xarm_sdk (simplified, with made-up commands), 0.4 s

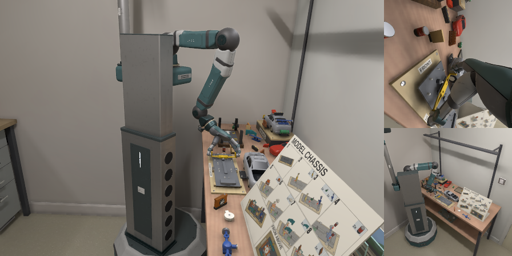R 14 -369 40, -50 -34 -80, 56 -83 1, 96, tips 15 -23 117, 21 114 120, 4 113 123. Base. Camera -995 -849 539, 79 52 -32, 56 -83 3
arm.set_servo_cartesian([14.4, -368.5, 39.7, 179.5, 37.1, 33.7])
arm.set_gripper_position(850)
arm.move_thumb(15.1, -23.4, 117.0)
arm.move_index(20.9, 113.6, 119.6)
arm.move_middle(3.8, 113.1, 122.7)
base.move(0.0, 0.0, 0.0)

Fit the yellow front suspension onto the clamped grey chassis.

arm.set_servo_cartesian([13.5, -368.9, 38.1, 179.8, 36.9, 33.9])
arm.move_thumb(14.5, -17.2, 119.0)
arm.move_index(21.3, 95.5, 124.8)
arm.move_middle(5.4, 99.7, 124.9)
